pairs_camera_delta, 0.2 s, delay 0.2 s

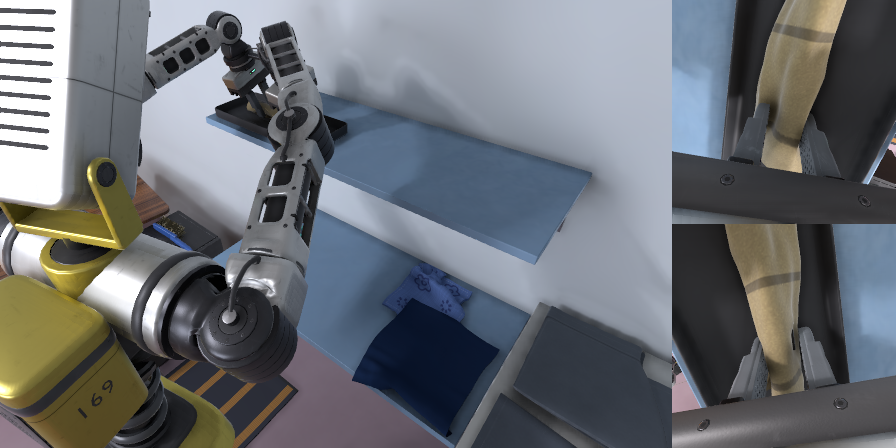R -82 -243 954, 14 52 84, 60 -72 35, 29. L -177 -294 1019, 30 61 73, -61 72 -34, 29. Base. Camera 873, -3 -78 -63

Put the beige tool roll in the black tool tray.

R: position x=-2 y=-2 z=-3 rotation rx=+0.0 ry=+0.2 rz=+0.1 grip=+11 | L: position x=-1 y=+1 z=-1 rotation rx=-0.2 ry=-0.3 rz=+0.1 grip=+12
